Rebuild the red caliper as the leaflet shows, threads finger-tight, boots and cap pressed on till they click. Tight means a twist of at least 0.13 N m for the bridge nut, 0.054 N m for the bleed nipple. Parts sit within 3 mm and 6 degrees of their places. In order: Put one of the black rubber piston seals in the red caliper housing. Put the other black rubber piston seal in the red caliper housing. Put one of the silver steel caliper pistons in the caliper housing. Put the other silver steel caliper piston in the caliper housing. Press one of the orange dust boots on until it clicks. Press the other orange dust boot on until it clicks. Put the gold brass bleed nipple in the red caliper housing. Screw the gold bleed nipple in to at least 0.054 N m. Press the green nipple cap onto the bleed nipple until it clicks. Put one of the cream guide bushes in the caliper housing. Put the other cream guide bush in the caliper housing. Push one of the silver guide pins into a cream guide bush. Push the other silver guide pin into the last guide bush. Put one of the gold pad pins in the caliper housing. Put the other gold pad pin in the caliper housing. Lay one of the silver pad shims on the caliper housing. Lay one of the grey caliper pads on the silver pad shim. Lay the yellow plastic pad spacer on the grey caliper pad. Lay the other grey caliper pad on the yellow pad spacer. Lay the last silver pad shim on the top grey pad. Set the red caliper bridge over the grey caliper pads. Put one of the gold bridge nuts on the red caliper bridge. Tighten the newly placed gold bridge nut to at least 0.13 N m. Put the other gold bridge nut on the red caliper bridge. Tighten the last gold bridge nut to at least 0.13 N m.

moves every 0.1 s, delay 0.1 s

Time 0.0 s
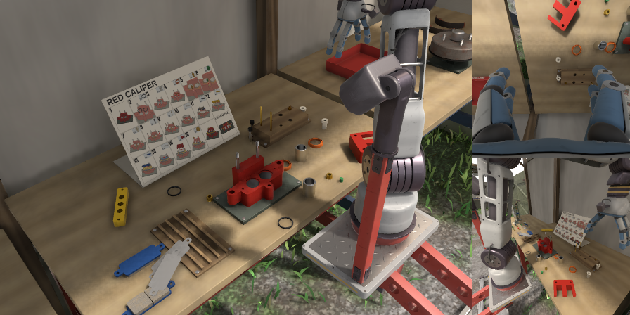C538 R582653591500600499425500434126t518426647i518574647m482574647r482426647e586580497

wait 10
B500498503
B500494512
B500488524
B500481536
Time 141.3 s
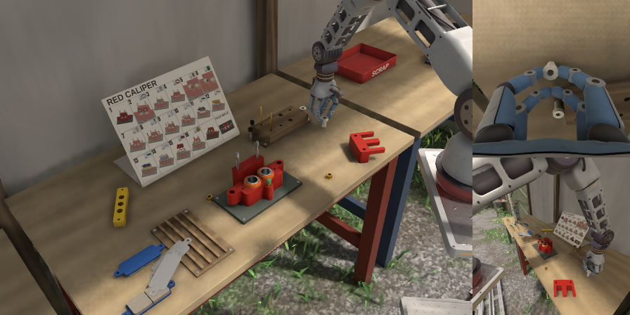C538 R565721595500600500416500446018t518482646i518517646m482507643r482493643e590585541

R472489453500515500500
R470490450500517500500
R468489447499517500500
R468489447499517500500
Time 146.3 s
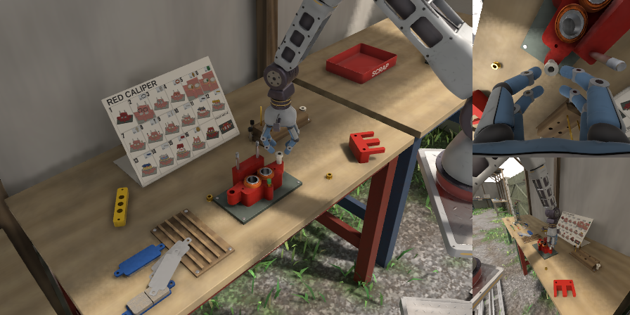C538 R523706530500600500402500520028t518478647i518522646m482522647r482478647e564563501

Rt500501500r500501500
Rt500504500i500497500m500496500r500504500
Rt500508500i500493500m500493500r500508500
Rt500510500i500490500m500490500r500510500
Rt500505500i500495500m500495500r500505500
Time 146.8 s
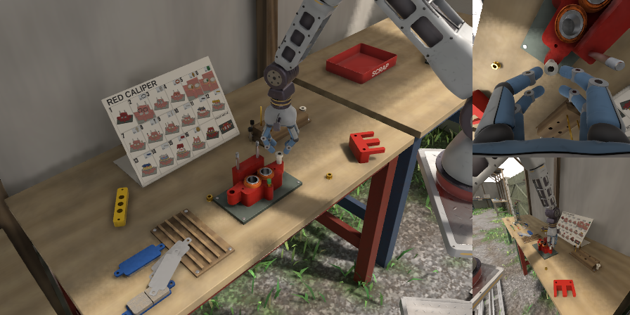C538 R523706530500600500402500520022t518481647i518520646m482519647r482481647e564563501

Rt500505500i500495500m500495500r500505500
Rt500502499i500498499m500497499r500503499
Rt500506498i500492497m500492497r500508497
Rt500501500i500498500m500498500r500501500
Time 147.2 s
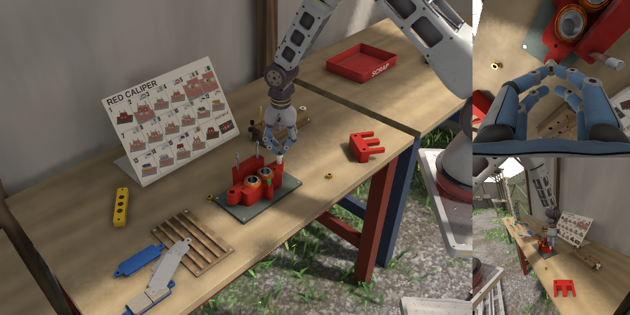C538 R523706530500600500402500520007t518489646i518513646m482512646r482489646e564563501

R500503500t500502499i500497499m500497499r500503499
R500508500t500504499i500494498m500494498r500506498
R500511500t500499501i500501501m500501501r500499501
R500512500t500498501m500502501r500499501
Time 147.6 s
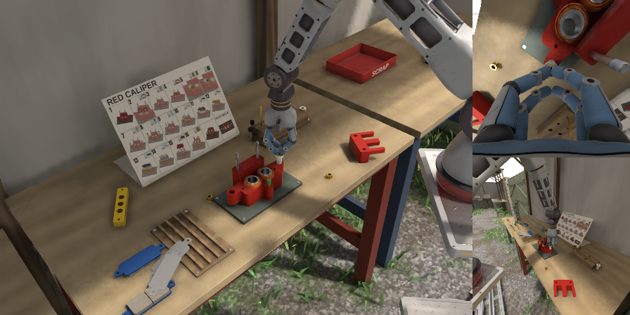C538 R523708530500600500402500519000t518493645i518507644m482507645r482493645e563564501

R500514500t500501500i500498500m500497499r500503499
R500517500t500504499i500495499m500492497r500508497
R500519500t500503499i500497499m500493497r500507497
R501520500i500497499
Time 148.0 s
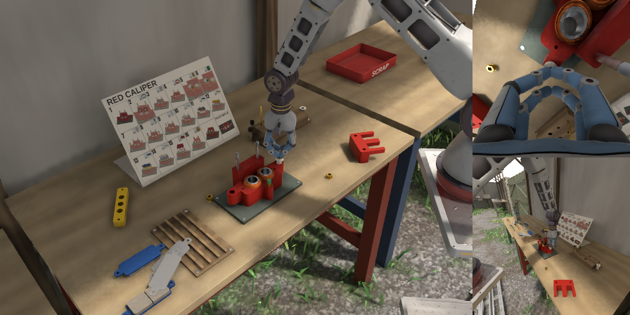C538 R523711530500600500402500519000t518494644i518506644m482507645r482494645e562567502

R501520500t501500500i500498500m500496498r500504498
R502520499t500500501r500503498
R503516499t500502500i500495500m500494497r500506497
Rt500503500i500494500m500491496r500508496
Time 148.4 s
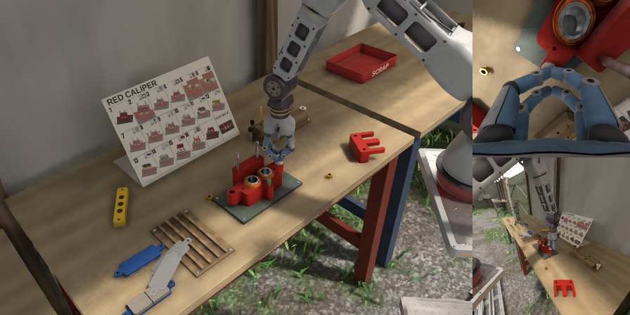C538 R522715530499600499402499520000t518495643i518505641m482507645r482494645e560570504

R504515499r500509496
Rt500503500
hold
R504508499t500502500i500495501m500493497r500507497
R504499499t500498502i500500503m500499499r500501499
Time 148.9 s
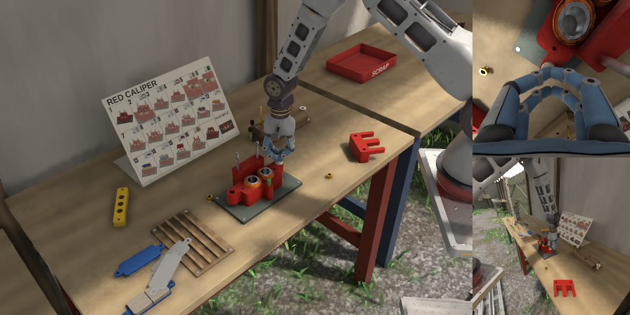C538 R522715530499600499402499520000t518495643i518505641m482506644r482494645e560570504

R507492509501502499500t500490504i500509505m500508502r500492502
R511488526501506499500t500486503i500513503m500513502r500487502
R514491543501509500500t500485502i500515502m500515502r500484502
R517498553501511500500t500487500i500514501m500514501r500485501
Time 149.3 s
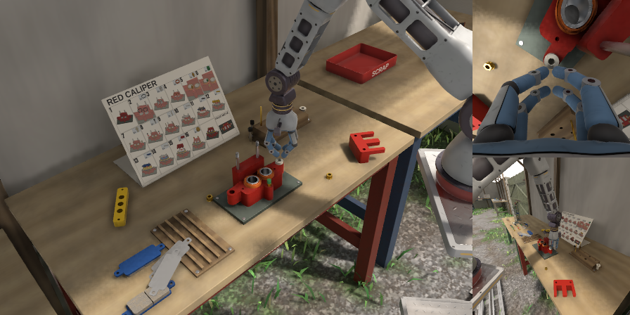C538 R525712535500600500403500524009t518487646i518512646m482512646r482489646e563568506

R519503559500512500500
R520504560500513500500r500495500
R519504559501513500500
R519504559501513500500m500501500
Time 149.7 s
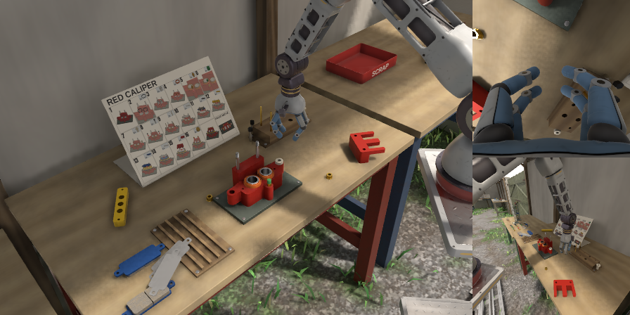C538 R533712559500600499408500540035t518474646i518525647m482525647r482474647e571572519

R519504559500513500500
R519505559500513500500
R519505559501513500500
R520504559501512500500
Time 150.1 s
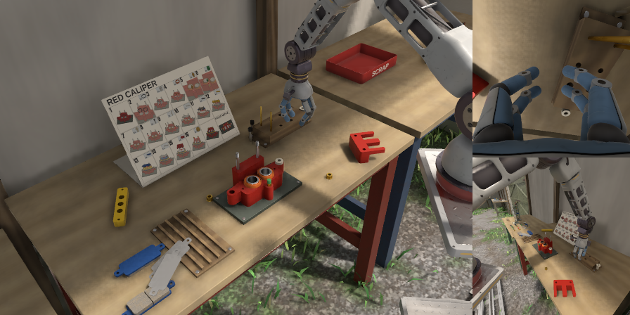C538 R543714584500600499418500557036t518474646i518526647m482526647r482474647e578581532

R519504556501512500500
R517504551500511500500
R513505540500509500500
R509505527501506500500
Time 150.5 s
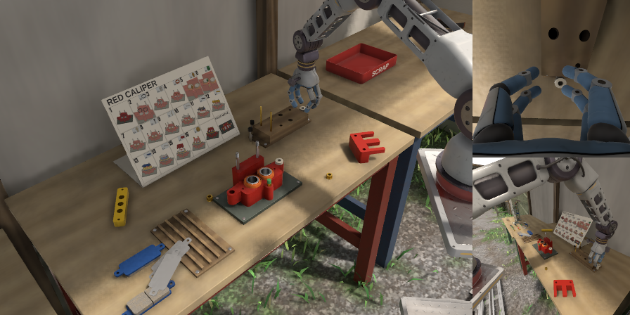C538 R552716608500600499430500571036t518474646i518526647m482526647r482474647e585593543

R504504514501503500500
hold
hold
hold
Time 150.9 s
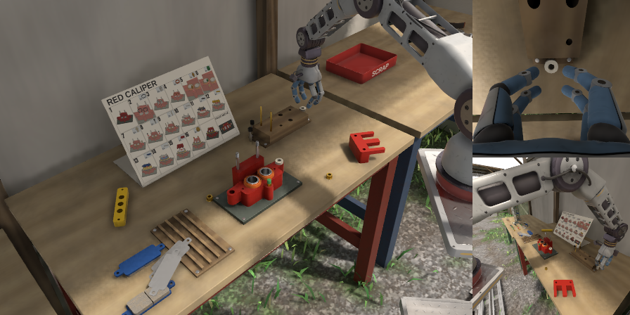C538 R555717615500600500434500575036t518474646i518526647m482526647r482474647e587599546

R499501500
R499507500
R499512500
R500513500
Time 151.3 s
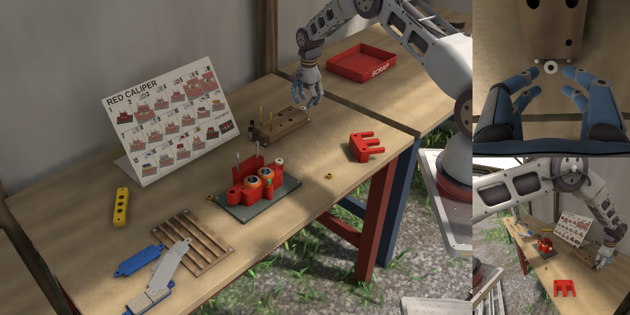C538 R554718615500600500434500575036t518474646i518526647m482526647r482474647e587599546

R500511500
R500508500
hold
hold
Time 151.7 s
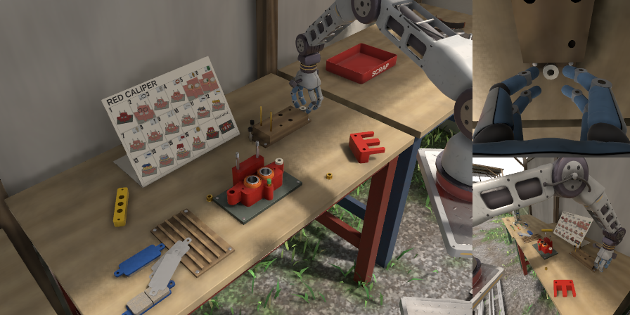C538 R554723615500600500434500575036t518474646i518526647m482526647r482474647e586603547

Rt500501500i500498500m500498500r500502500
Rt500505500i500495500m500494500r500506500
Rt500508500i500491500m500491500r500509500
Rt500510500i500489500m500489500r500511500
Rt500511500i500489500m500494500r500506500
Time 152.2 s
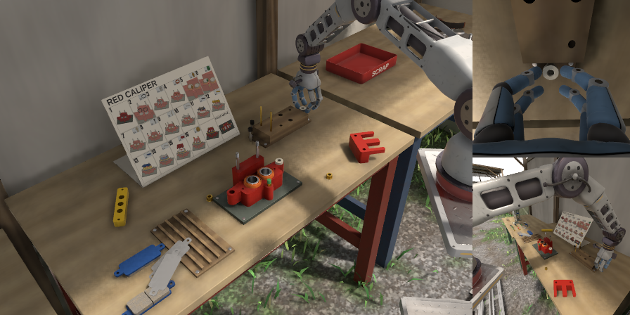C538 R554723615500600500434500575024t518480646i518520647m482520647r482480647e586603547

Rt500499500i500499500m500494500r500506500
Rt500502499i500496498m500497499r500503499
Rt500505497i500490495m500493497r500507497
Rt500511496i500486494m500489495r500511495
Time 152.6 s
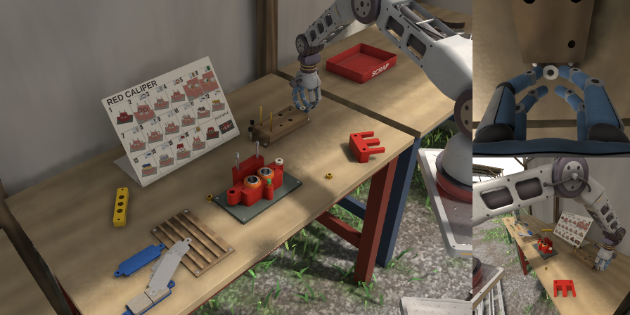C538 R554723615500600500434500575020t518481647i518518647m482513646r482487647e586603547

Rt500511496i500486495m500489495r500511495
Rm500493497
Rr500505498
Ri500486495
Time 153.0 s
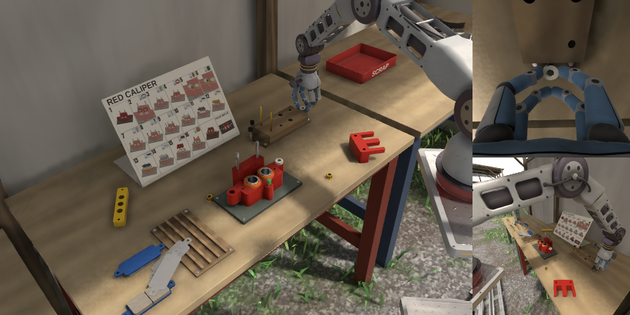C538 R554723615500600500434500575018t518483647i518517646m482506643r482494643e586603547

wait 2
R500490500
R500478500
R500464500
R499454498
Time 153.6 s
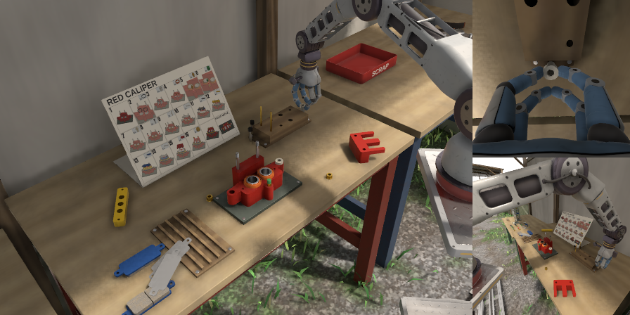C538 R554719615500600500434500575018t518483647i518517646m482506643r482494643e587599546

R496446492500496500500
R491447483500491499500
R483458469500484499500
R476471458499477500500
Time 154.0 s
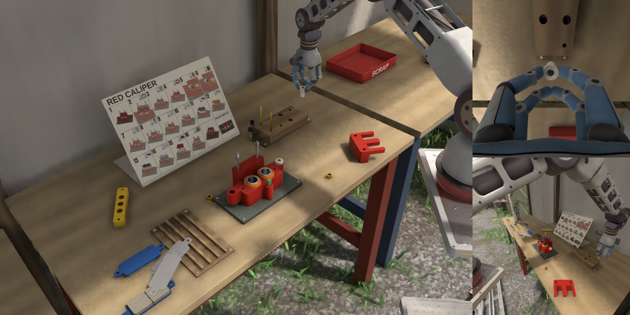C538 R552697612500600501429500571018t518483647i518517646m482506643r482494643e588584540

R472484450499473500500
R471491448500471500500
R470495446500471500500
R471495446500471499500
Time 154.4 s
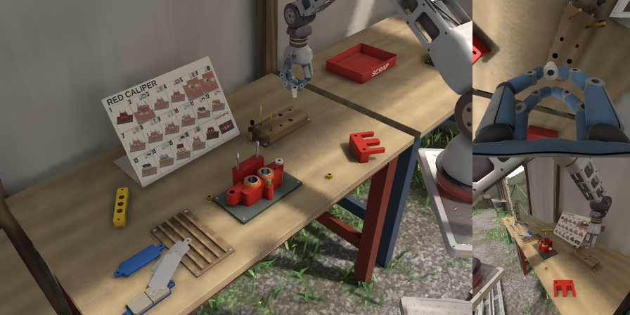C538 R542689595500600500410500544018t518483647i518517646m482506643r482494643e583571527

R471495447499471499500
R471495447499471500500
R471496447499471500500
R470495446500471500500
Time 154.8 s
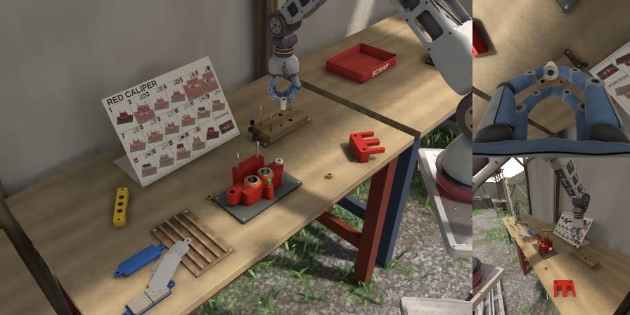C538 R527687569500600500400500496018t518483646i518517646m482506643r482494643e576564515

R470496447500471500500
R470495447500472500500
R471496447499472500500
R471495446499471500500
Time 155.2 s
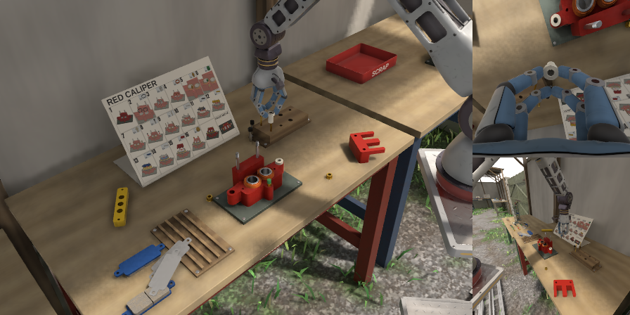C538 R513685547500600501411501455018t518483646i518517646m482506643r482494643e569560502

R471495446499471500500
R470495446500471500500
R470495447500471500500
R471496447499471500500
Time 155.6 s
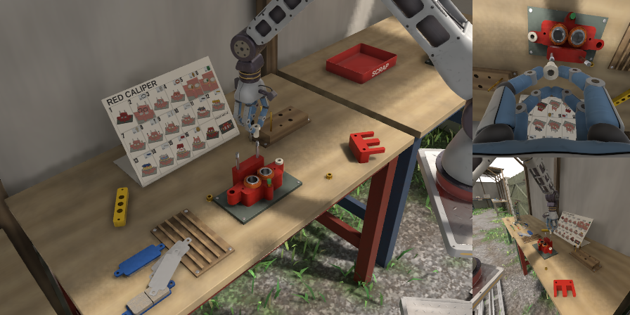C538 R499682524500600501439501421018t518483646i518517646m482506643r482494643e563558490

R471499447499471500500
R472506449500473500500
R476523457500477500500
R482540469499483500500
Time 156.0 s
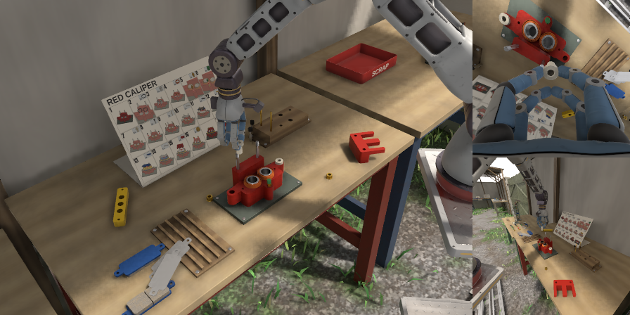C538 R486682502501600501477501403018t518483646i518517646m482506643r482494643e556561479

R490548483499491501500
R497547494500496501500
R500537499
R500525500
